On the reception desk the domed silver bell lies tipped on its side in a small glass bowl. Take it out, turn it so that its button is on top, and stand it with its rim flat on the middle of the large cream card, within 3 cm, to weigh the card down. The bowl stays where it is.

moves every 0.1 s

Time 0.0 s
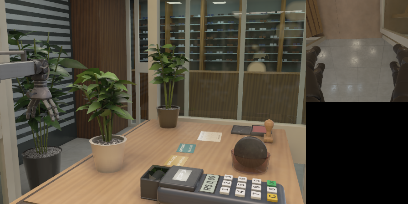C510 R367581613500600500406500534126t518426647i518574647m482574647r482426647e364519588

hold
R500497500
R500491500e500491500
R500482500e500483500
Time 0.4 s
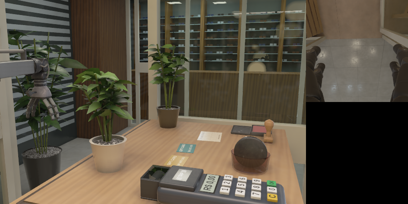C510 R367579613500600500406500534126t518426647i518574647m482574647r482426647e364518588

R500475500e500478500
R500470500e500476500
R500470500e500476500
R500471500e500477500
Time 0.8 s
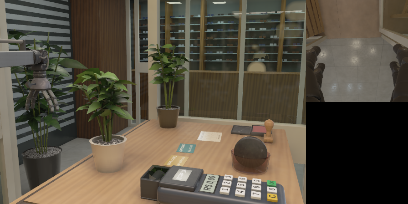C510 R367568613500600500406500534126t518426647i518574647m482574647r482426647e364508588

R500474500e500477500
R500482500e500482500
hold
hold
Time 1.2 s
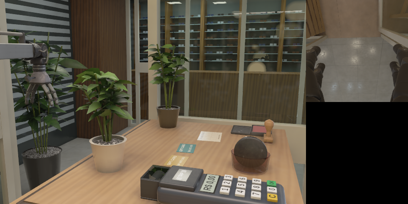C510 R367562613500600500406500534126t518426647i518574647m482574647r482426647e364501588

hold
hold
hold
R509500494502503500500t500505500i500495500m500495500r500505500
R520500487505506500500t500510500i500490500m500490500r500510500
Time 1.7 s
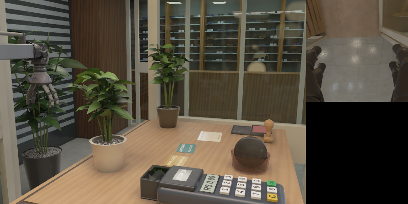C510 R369563611500600502407500537125t518429647i518570647m482570647r482430647e365501587

R534499478509510500500t500511500i500489500m500489500r500511500
R542498472512513500500t500505501i500496501m500496501r500504501
R546497469512515500500t500513502i500479503m500479503r500521503
R546496467512515500500t500499499i500497499m500497499r500503499
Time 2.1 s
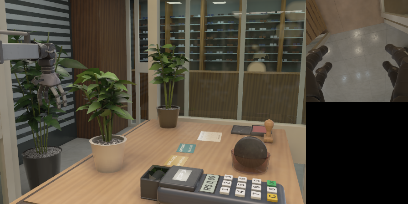C510 R386562600502598517415492553096t518443648i518554649m482554649r482446649e378501568

R545495468512515500500t500498498
R544494467512516499500t500497500i500502499m500502499r500498499
R545493466511517499500t500516501i500478500m500478500r500522500
R543493466511516500500t500502500i500502500m500502500r500498500
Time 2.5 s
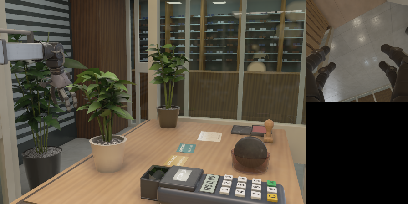C510 R404559587508594532429483568083t518447648i518546648m482546648r482454648e390501546

R542493467510516500500i500508499m500508499
R543493465510516500500
R543492465510517500500
R543492465509517500500
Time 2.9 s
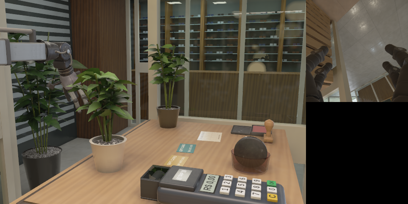C510 R422556573516589543447471580102t518441647i518559647m482559647r482441647e401501526

R542492467508517500500
R543493467508518501500
R544494467507519501500
R544495468506518501500
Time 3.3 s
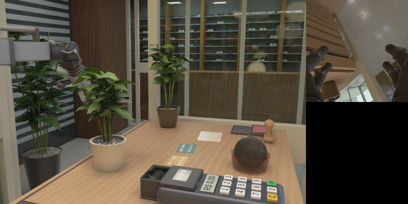C510 R440553559526585546468462587103t518441647i518559647m482559647r482441647e410501511

R545496468506519501500
R545496468506519502500
R545496468506519502500
R545496469505518502500
